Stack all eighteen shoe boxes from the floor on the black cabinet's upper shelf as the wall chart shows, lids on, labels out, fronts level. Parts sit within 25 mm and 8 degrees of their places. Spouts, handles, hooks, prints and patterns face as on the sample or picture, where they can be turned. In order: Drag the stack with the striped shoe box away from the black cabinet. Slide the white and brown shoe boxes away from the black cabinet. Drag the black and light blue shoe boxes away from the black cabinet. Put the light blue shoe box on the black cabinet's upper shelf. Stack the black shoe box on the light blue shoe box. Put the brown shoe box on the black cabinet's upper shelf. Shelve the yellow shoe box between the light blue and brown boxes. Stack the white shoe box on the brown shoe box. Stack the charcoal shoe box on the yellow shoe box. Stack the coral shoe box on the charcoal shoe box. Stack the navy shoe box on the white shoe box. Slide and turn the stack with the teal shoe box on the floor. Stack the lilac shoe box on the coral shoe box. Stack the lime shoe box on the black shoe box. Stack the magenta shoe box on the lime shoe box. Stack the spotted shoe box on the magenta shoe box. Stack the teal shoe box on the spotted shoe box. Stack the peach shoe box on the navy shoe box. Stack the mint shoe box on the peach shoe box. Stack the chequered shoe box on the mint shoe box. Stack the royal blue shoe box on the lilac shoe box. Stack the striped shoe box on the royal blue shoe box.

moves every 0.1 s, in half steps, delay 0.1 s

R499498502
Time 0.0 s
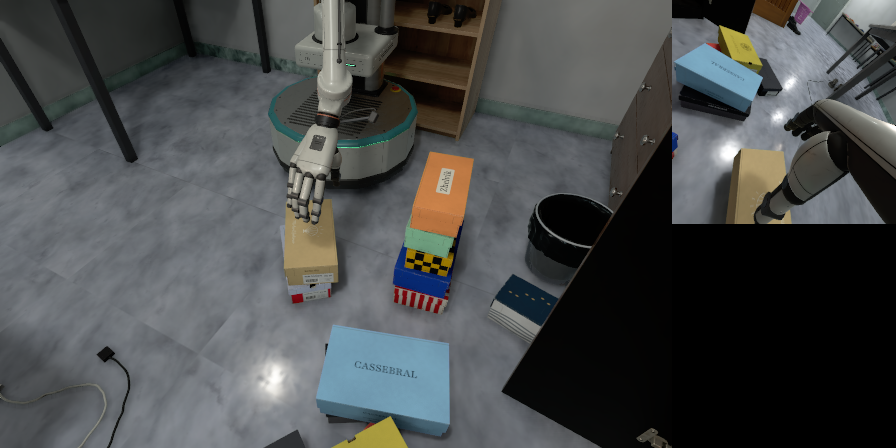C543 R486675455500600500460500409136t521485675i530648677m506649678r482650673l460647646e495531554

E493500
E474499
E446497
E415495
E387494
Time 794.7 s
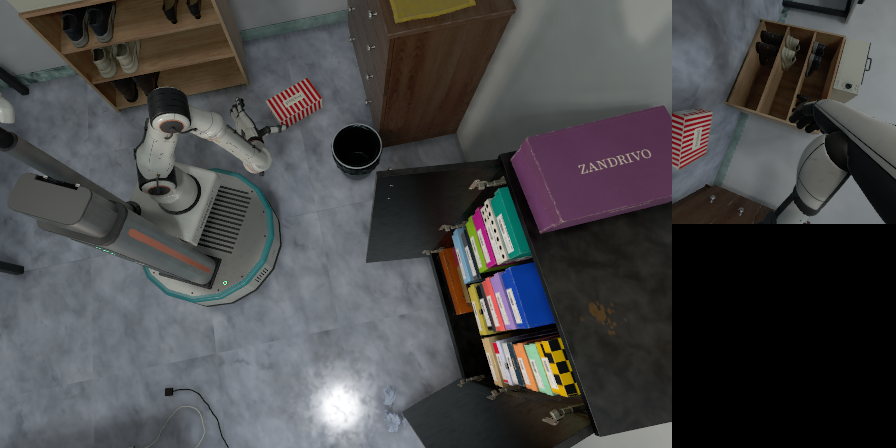C572 R406859476541544580411500545136t521466664i530667665m505667666r482667661l460664633e375729403

hold
hold
R500502500
R500512500e500512500
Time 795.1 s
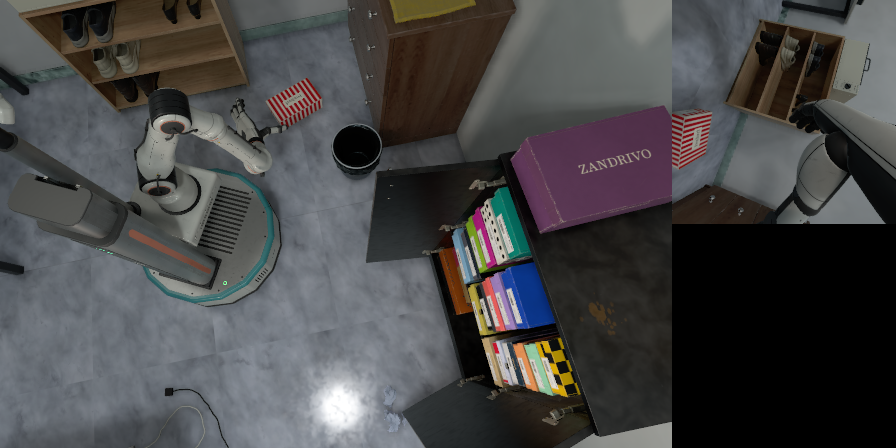C572 R406859476540544580411500545136t521466664i530667665m505667666r482667661l460664633e375729402

R500524500e497524500
R499534498e497536500
R499544498e503542500
R498552501e511548504
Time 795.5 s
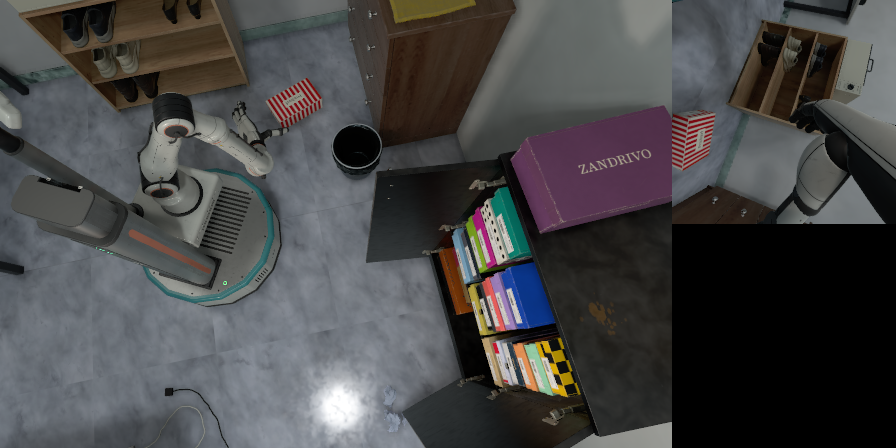C572 R406865476540544580411500545136t521466664i530667665m505667666r482667661l460664633e376734402

R500548500e507546502
R500540500e500540500
R499538498e497540500
R500540500e497540500
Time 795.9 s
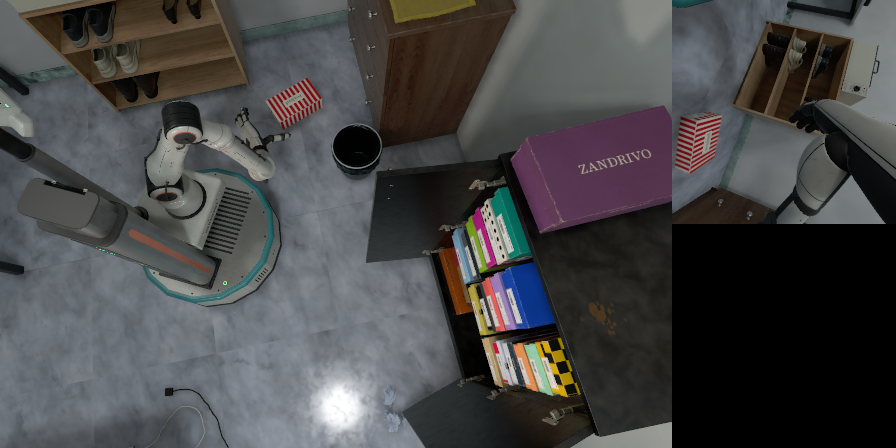C572 R406875476540544580411500545136t521466664i530667665m505667666r482667661l460664633e377745403

R500540500e497542500
R500540500e497542500
R497542500e500542500
R499544498e501542502
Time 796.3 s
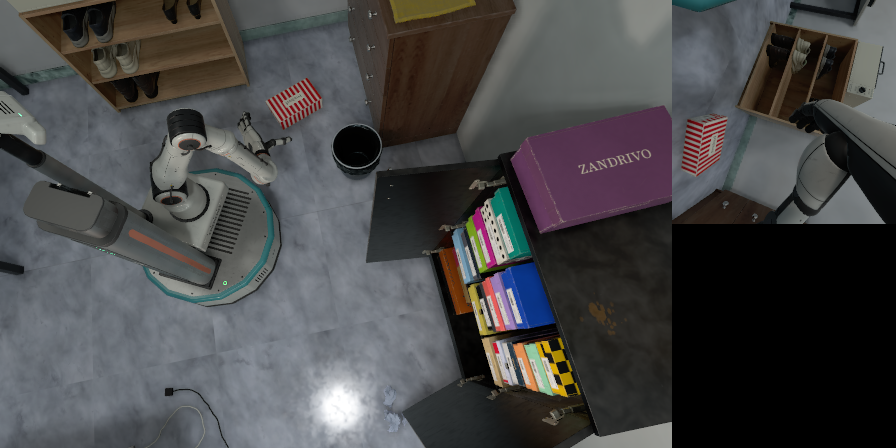C572 R406884476540544580411500545136t521466664i530667665m505667666r482667661l460664633e377754403

R500540500e497540500
R500538500e497540500
R500540500e500542500
R500540500e500540500
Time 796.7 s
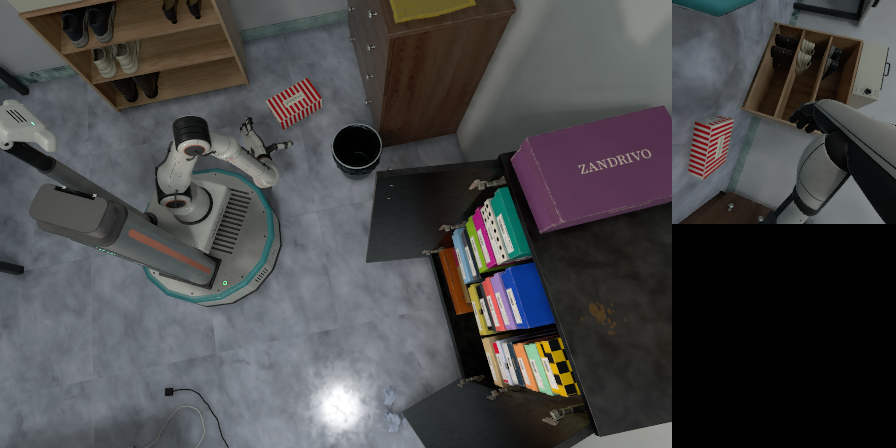C572 R406894476540544580411500545136t521466664i530667665m505667666r482667661l460664633e377763403

R500536500e494538500
R500526500e486532496
R500514500e487518498
hold
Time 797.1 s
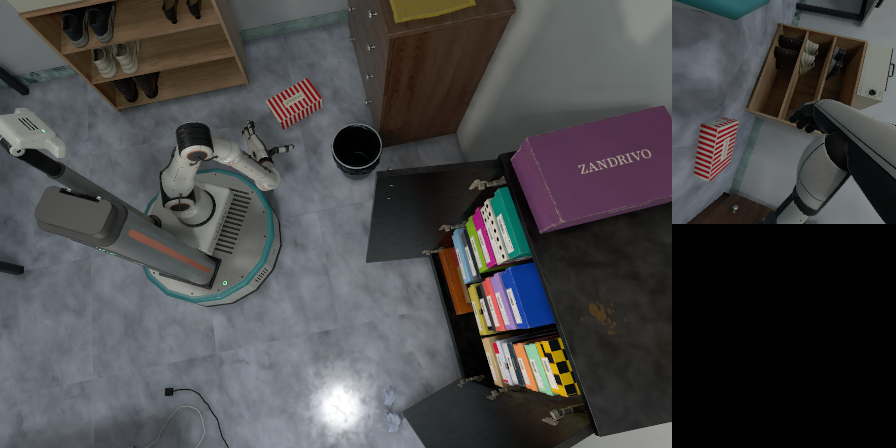C572 R406901476540544580411500545136t521466664i530667665m505667666r482667661l460664633e376771402

hold
R502510514500502500500
R506522532500504500500
R510536549500508500500
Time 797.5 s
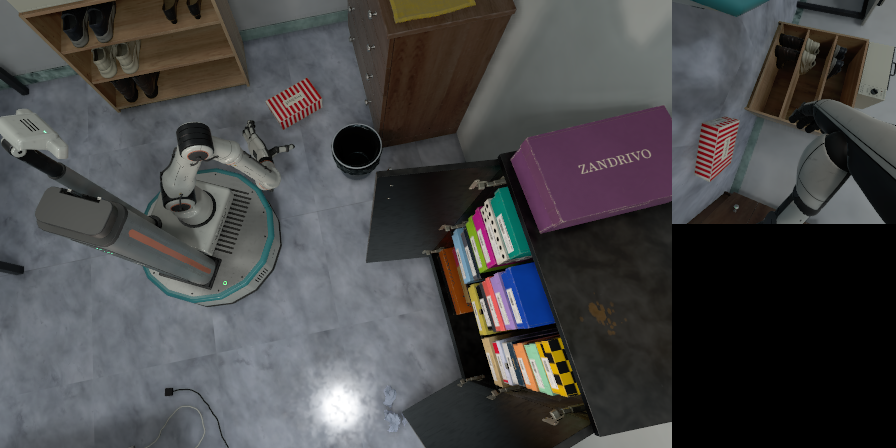C572 R407902478541544580411500546136t521466664i530667665m505667666r482667661l460664633e376772403

R511546562500510500500
R508554572500512500500
R505562580500512500500
R499566582498512501500
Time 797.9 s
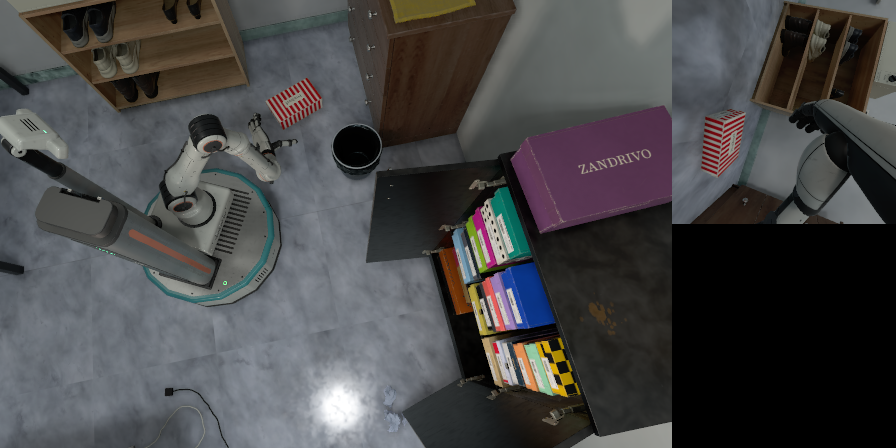C572 R410913492548545576415500553136t521466664i530667665m505667666r482667661l460664633e382779413

R495568583500512503500
R491568582501514502500
R485568581500514500500
R477568578500512500500
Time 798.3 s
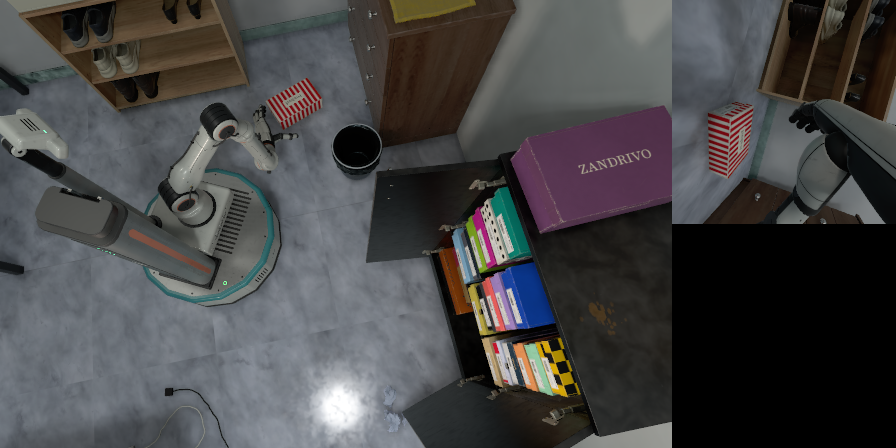C572 R409928510555546570422499562136t521466664i530667665m505667666r482667661l460664633e386791431

R473566573500512500500
R467570573500514500500
R462568569500514500500
R452572567498512501500
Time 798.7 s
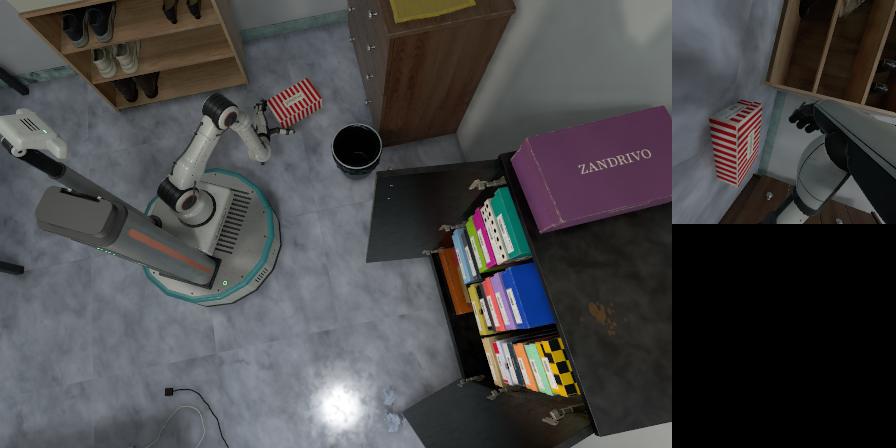C572 R404943526562547563429500570136t521466664i530667665m505667666r482667661l460664633e381804450

R450570561498512501500
R446570557501514502500
R438570553501514502500
R434568546498512501500
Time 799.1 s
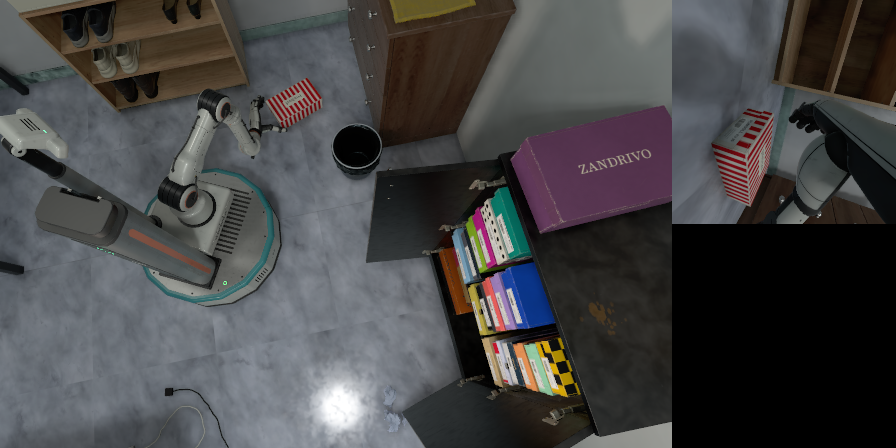C572 R393959539568549555437500578136t521466664i530667665m505667666r483667661l460664633e369819466

R433568541498512501500
R438568535500512500500
R451564529500510500500
R472558526501506502500
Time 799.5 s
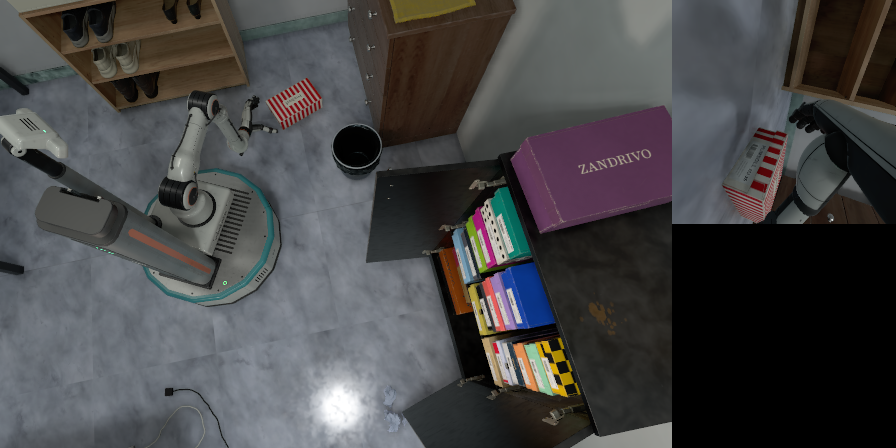C572 R380974547573549547446501584136t521466664i530667665m505667666r483667661l460664633e352834476

R495548525501502502500
R515542524
R525534520
R527524514
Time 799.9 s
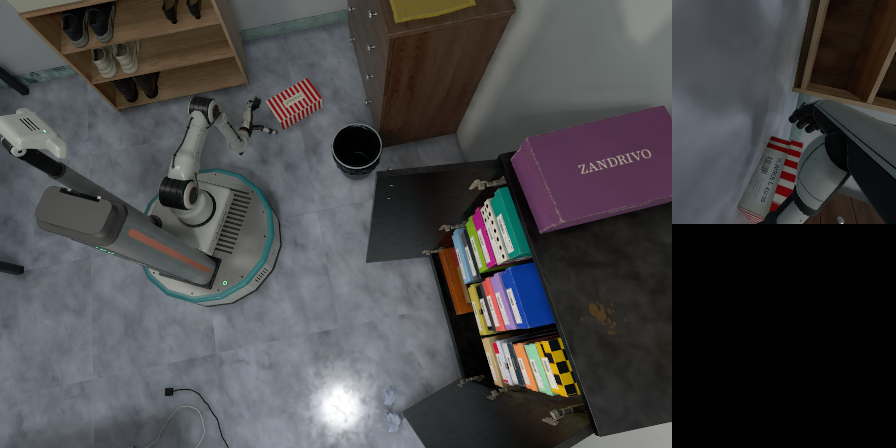C572 R380985552574549545448500585136t521466664i530667665m505667666r483667661l460664633e348846478

R522516510
hold
R503500503
hold
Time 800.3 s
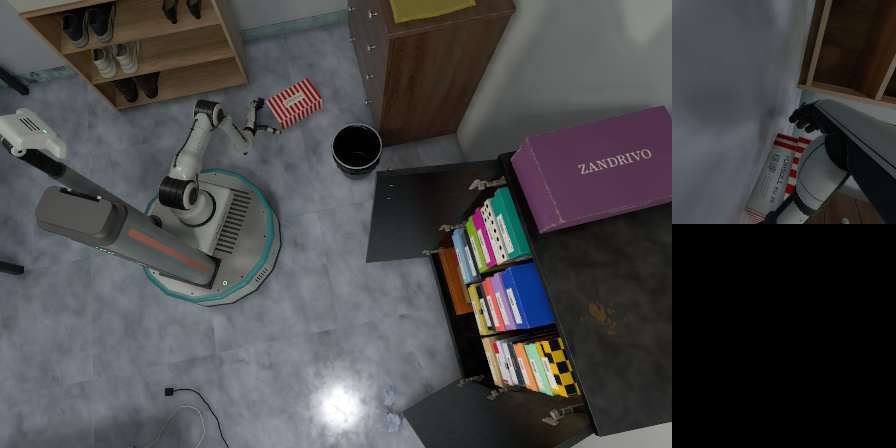C572 R384988554574550546447500585136t521466664i530667665m505667666r483667661l460664633e351851477

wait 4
R499496498
hold
R500498500
hold
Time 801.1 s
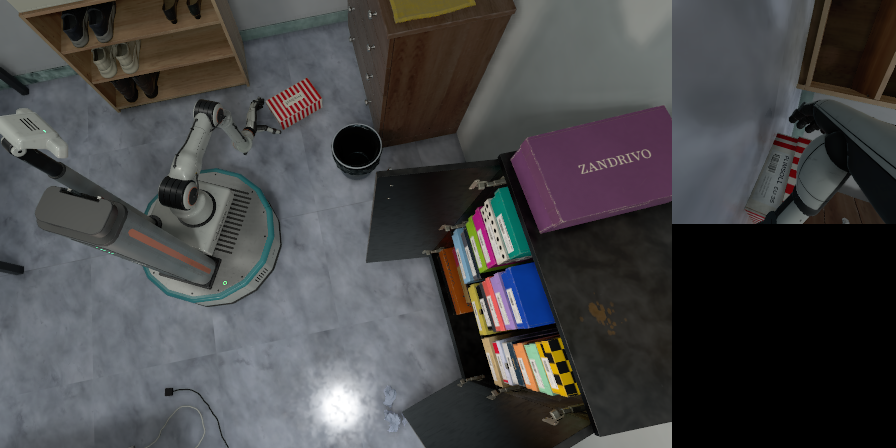C572 R384988554574550546447500585136t521466664i530667665m505667666r483667661l460664633e351850477

hold
R507504499
R514508498498500501500
R521508506
R524500516
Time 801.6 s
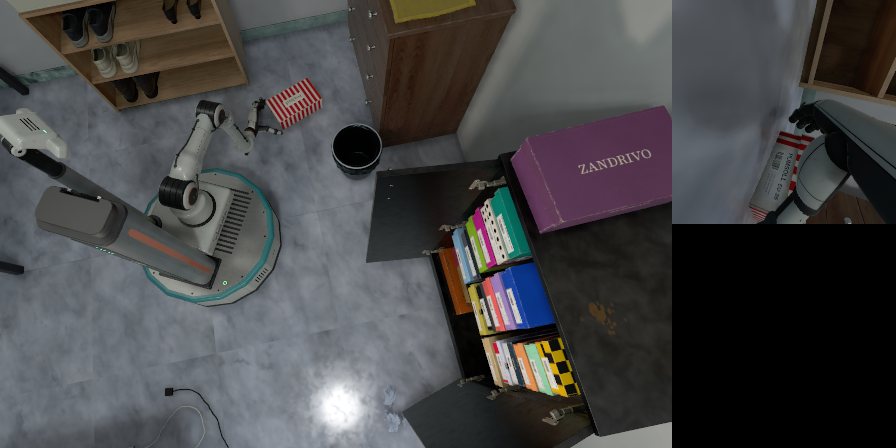C572 R386990554573550545447500585136t521466664i530667665m505667666r483667661l460664633e353851477

R527498516
R527496516
R523498515
R522498513
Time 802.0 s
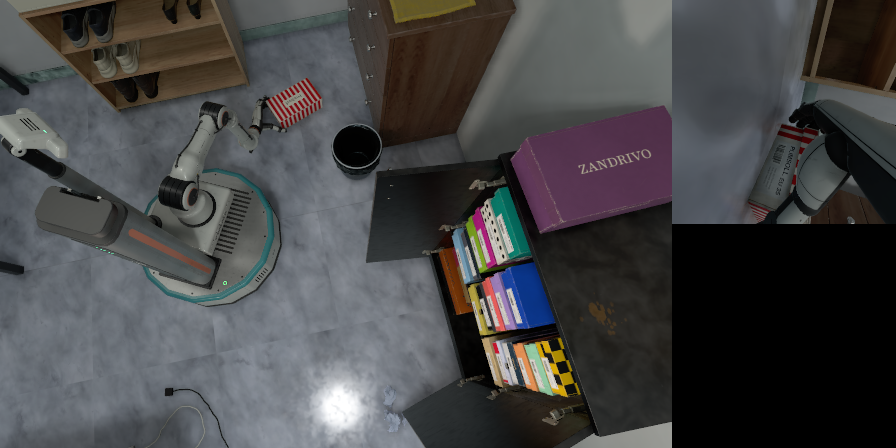C572 R392990558573550545447501585136t521466664i530667665m505667666r483667661l460664633e356853476

R520498512
R516498510t500503502i500498502m500497502r500498502l500496503
R511496507t500501500i500493506m500492506r500492506l500494505
R507498505i500490508m500495504r500495504
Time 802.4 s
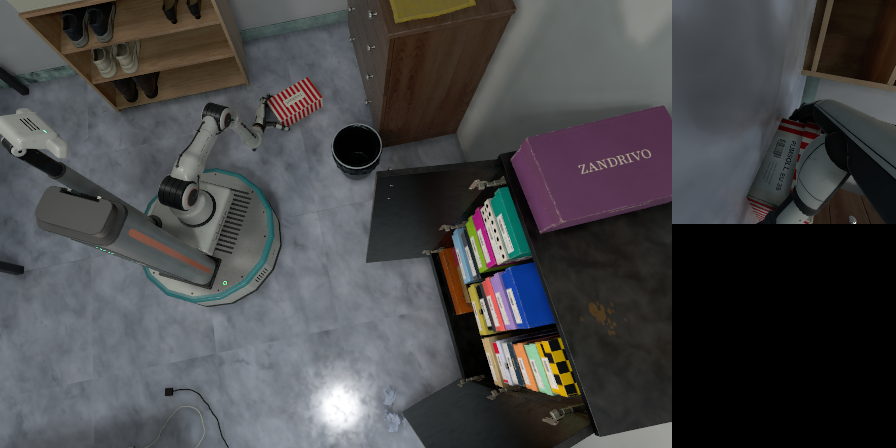C572 R395990560573550545447500585136t522467664i530666666m505665667r482667662l460662635e358854475

R505498503t500499499i500494504m500495503r500501499l500497503
Rt500506503i500497501m500499500r500499501l500494505
R503498500t500519508i500491502m500495501r500497501
R503498503t501534510i499482505m500490502r500495502l500498501
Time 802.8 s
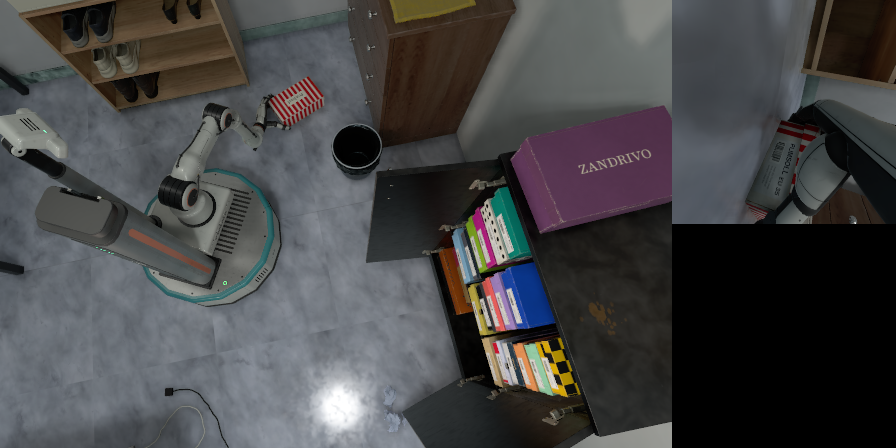C572 R396990561573551546447500585136t522470666i530658671m505660671r482664665l460655641e359854475

R504498505t501535508i499481505m500489502r500494502l500498501
R505498503t501530506i499481505m500492502l500497502
R510498505t501529506i499480506m500493502
R511500507t501527505
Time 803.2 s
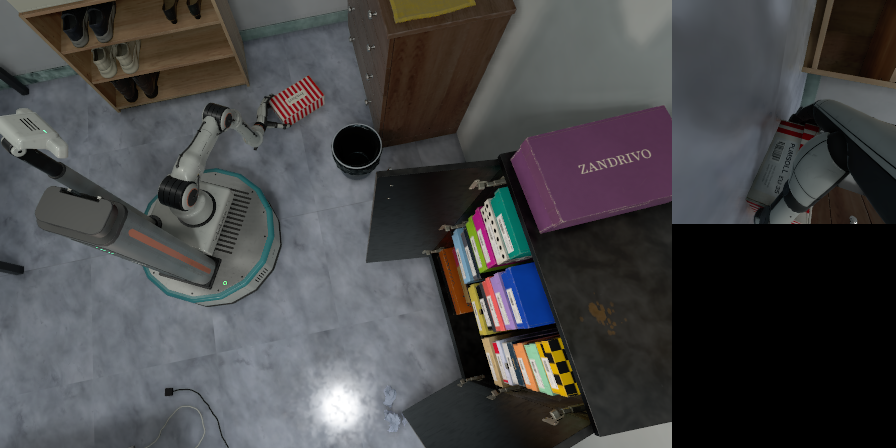C572 R397990561574551545447501585136t522482671i530653673m506652673r482659666l460652643e359854475

R510500505t500525505i499483505m500495502
R505500503t500519504i500487504m500496501
Rt500514503i500489504m500497501r500498501
R503500500t500509502i500491503m500499501r500499501
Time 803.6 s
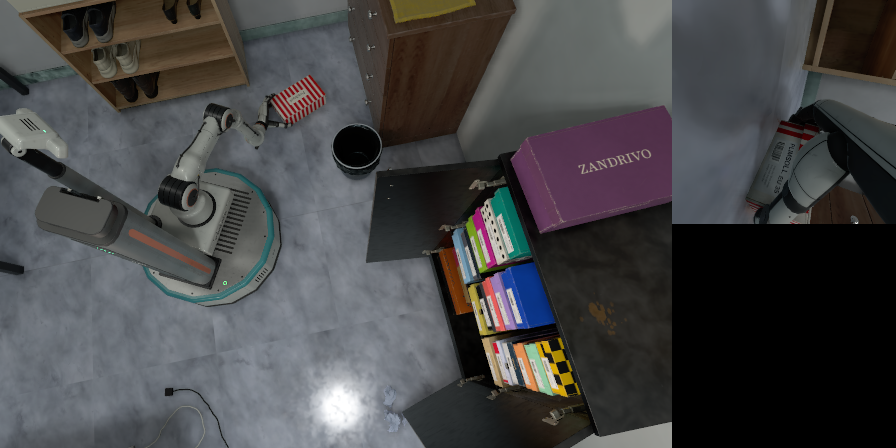C572 R399989562574551545447501585136t522481672i530655673m505653674r482660666l460651643e360855474

Rt500505501i500493503l500499501
Rt499502499i500493502m500499500r501499501
Rt499503500i499489504r501497501
Rt499517503i499482505m500495500r501495502
Rt500528505i499478506m500493501r500494502
Rt501529505
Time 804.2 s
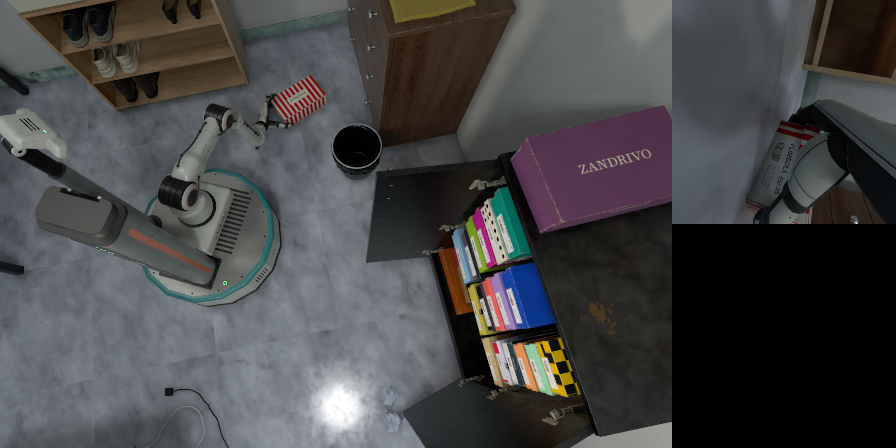C572 R399990562573551545447501585136t521481671i530654673m505653674r482659666l460650644e360855474

R498500501m500493501
Rt500527504i499478505
hold
Ri499479505
R498496501
R498488501
R498476501
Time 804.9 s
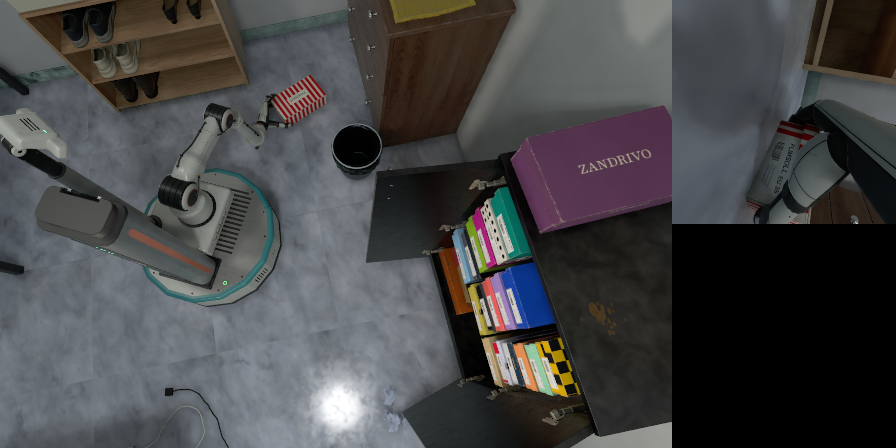C572 R399989562574551545447501585136t522482672i530653673m505652674r482659666l460650644e360855474

R501462502t498525504r501495502l501499501
R501448502
R502440499
R501432489502500499500t496525503
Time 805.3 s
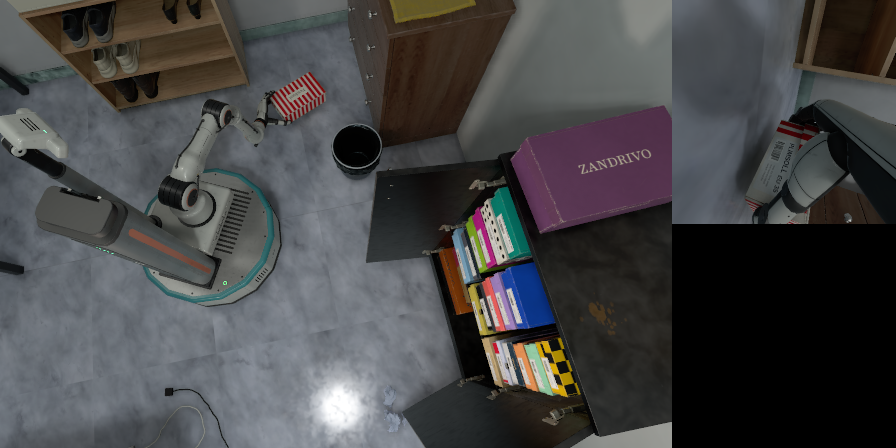C572 R399981562573551546447500585136t524482672i530653673m506652674r482658667l460648645e361847474

R505428478
R513424460
R520424443500500497500t494524503i499478506m500493501r502495502
R528426434500498497500
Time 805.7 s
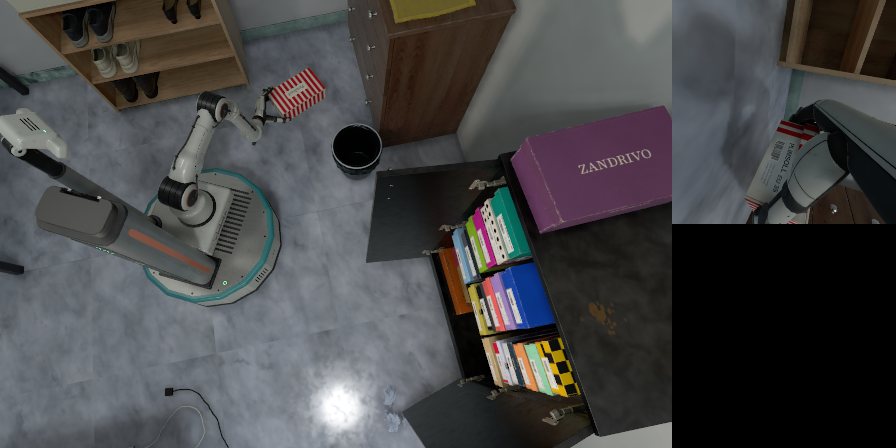C572 R401965556573550546446500584136t524482672i530653673m506652674r482658667l460648645e362832472

R534426429502498496500
R541426425
R546432424500498497500t494523503i499477506r502494502
R552434422500498497500
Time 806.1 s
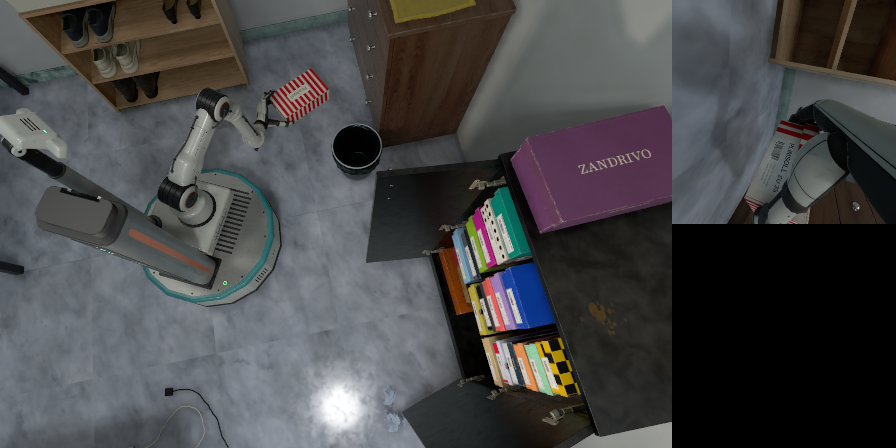C572 R408950540572549549444500583136t523482672i530653673m506652674r482658667l460648645e369815464

R553436421502498499500
R550440420502498499500t493523503l501502499
R551440417500496497500
R546444416500496497500
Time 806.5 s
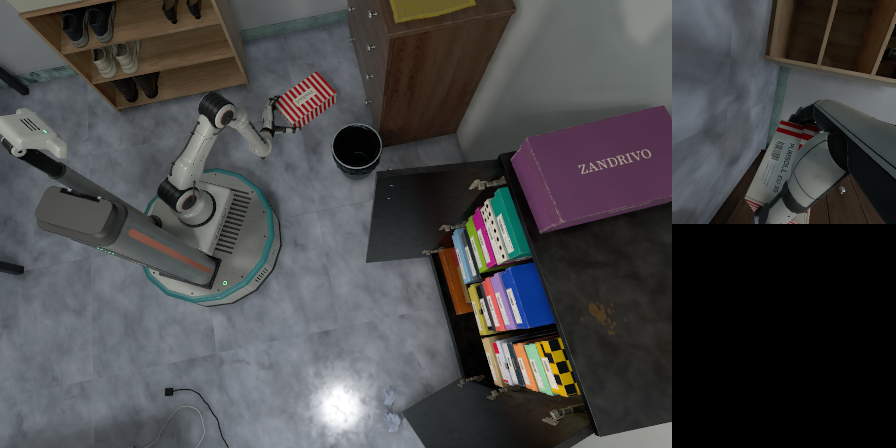C572 R418936523571549552441499581136t522482672i530653673m506652674r483658667l460649645e379801449

R547444413500498497500
R543446411500498497500
R539448407500496497500
R535450402502496499500
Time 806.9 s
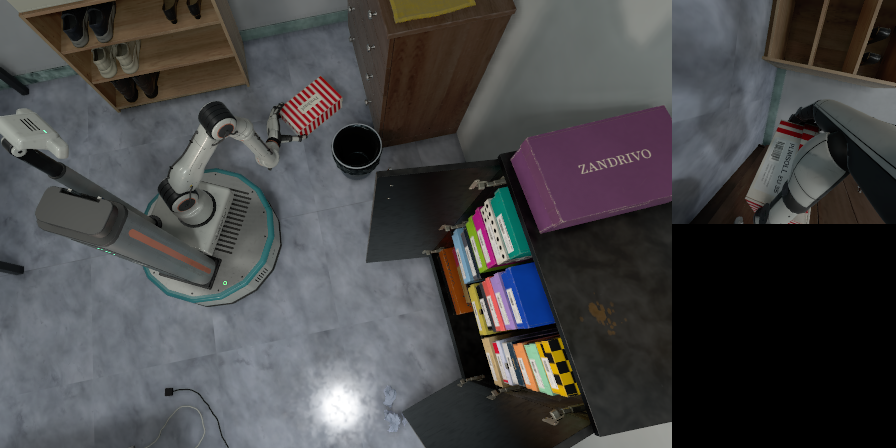C572 R427925504569548555438500578136t522482672i531653673m506652674r483659666l460650644e384791432

R530452403502498499500t495522503m500492502l501499500
R525452403500498497500
R518454401500496497500
R512456397500496497500
